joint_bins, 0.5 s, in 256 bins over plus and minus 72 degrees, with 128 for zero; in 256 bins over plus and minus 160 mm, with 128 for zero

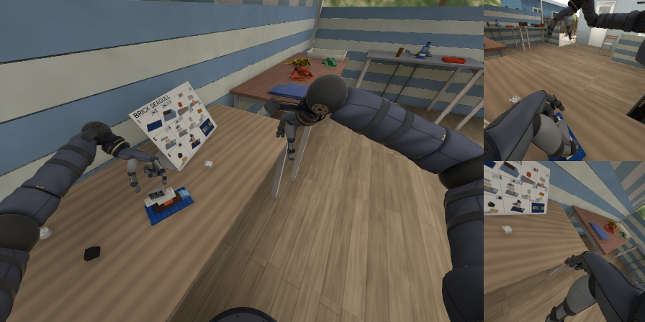R joints 86 50 -68 114 -117 90 -122, 547 -196 242, 0 0 -100, 100 0 0, 96, tips 15 -12 123, 21 106 124, 4 106 125, -13 107 122, -28 104 102. L joints 65 39 -50 59 114 -106 -37, 520 242 138, -62 -18 -77, -28 96 0, 43, tips 15 -7 124, 15 -86 125, 6 -44 75, -10 -40 66, -22 -40 60. Torso joints 603. Base. Camera 133 -10 562, 74 -8 -67, -11 -99 0

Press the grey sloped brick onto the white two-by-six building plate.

128 128 128 128 128 128 128 255 128 128 128 128 128 128 128 128 128 128 128 128 128 128 128 126 125 127 124 125 127 121 104 128 127 128 129 129 128 128 129 127 128 128 128 128 129 128 128 128 128 128
